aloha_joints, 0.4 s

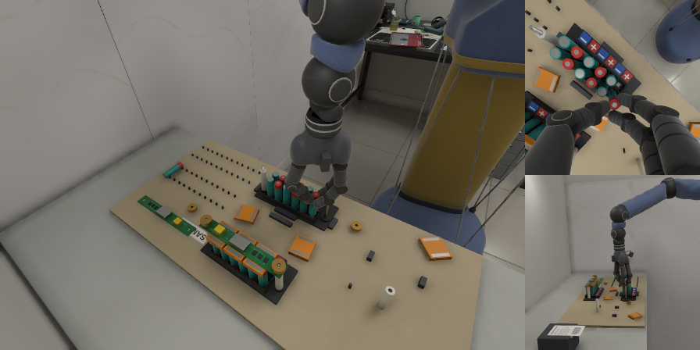R joints 106 51 -121 99 -72 8 17, 756 -411 101, -4 0 -100, -49 87 2, 2, tips 0 -14 176, 15 17 178, -15 3 175. Torso joints 712. Base. Camera 1147 -312 529, -64 -37 -67, -46 88 -5
[1.843, 0.887, -2.105, 1.724, -1.257, 0.143, 0.298, 0.02, 0.000, -0.014, 0.176, 0.015, 0.017, 0.178, -0.015, 0.003, 0.175, 0.712, 0.000, 0.000, 0.000]

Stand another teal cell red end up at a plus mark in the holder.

[1.828, 0.887, -2.106, 1.720, -1.246, 0.132, 0.294, 0.00, 0.000, -0.008, 0.174, 0.015, 0.006, 0.175, -0.015, 0.003, 0.175, 0.712, 0.000, 0.000, 0.000]
